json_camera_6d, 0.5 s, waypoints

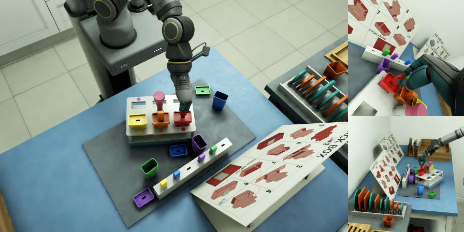R 29 -25 708, -2 52 86, 9 85 -51, 2, tips 13 28 104, 13 48 105, 6 38 52. Base. Camera 785, 2 -50 -87
{"arm": {"position": [0.029, -0.025, 0.708], "rotation": [0.996, -0.065, 0.063, 0.088, 0.854, -0.513], "gripper": 0.002, "thumb": [0.013, 0.028, 0.104], "index": [0.013, 0.048, 0.105], "middle": [0.006, 0.038, 0.052]}, "base": [0.000, 0.000, 0.000]}

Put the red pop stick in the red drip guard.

{"arm": {"position": [0.028, -0.016, 0.723], "rotation": [0.996, -0.068, 0.064, 0.091, 0.853, -0.513], "gripper": 0.000, "thumb": [0.013, 0.029, 0.104], "index": [0.013, 0.047, 0.105], "middle": [0.006, 0.038, 0.053]}, "base": [0.000, -0.001, -0.001]}
